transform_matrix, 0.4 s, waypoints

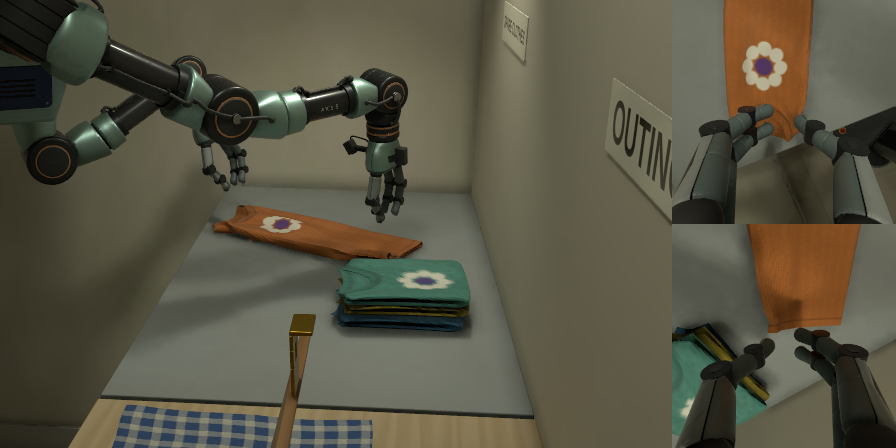R 692 -117 114, 12 9 -99, 83 54 15, 21, tips 0 -19 146, 12 19 147, -12 19 147. L 496 188 113, 29 -23 -93, -83 -54 -12, 22, tips 0 20 145, 12 -19 147, -12 -19 147. Base. Camera -94 -1484 628, 42 85 -33, 90 -44 2
right matrix: -0.551 0.826 0.119 0.692 0.834 0.543 0.095 -0.117 0.013 0.152 -0.988 0.114; gripper: 0.021; thumb: 0.000 -0.019 0.146; index: 0.012 0.019 0.147; middle: -0.012 0.019 0.147
left matrix: 0.476 -0.830 0.291 0.496 -0.806 -0.544 -0.232 0.188 0.351 -0.125 -0.928 0.113; gripper: 0.022; thumb: 0.000 0.020 0.145; index: 0.012 -0.019 0.147; middle: -0.012 -0.019 0.147
base: 0.000 0.000 0.000

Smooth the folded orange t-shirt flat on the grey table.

right matrix: -0.557 0.821 0.123 0.693 0.830 0.556 0.046 -0.117 -0.031 0.128 -0.991 0.109; gripper: 0.000; thumb: 0.000 0.000 0.138; index: 0.012 0.004 0.141; middle: -0.012 0.005 0.141
left matrix: 0.514 -0.825 0.237 0.492 -0.814 -0.556 -0.168 0.186 0.271 -0.106 -0.957 0.108; gripper: 0.011; thumb: 0.000 0.017 0.146; index: 0.012 -0.015 0.147; middle: -0.012 -0.015 0.147
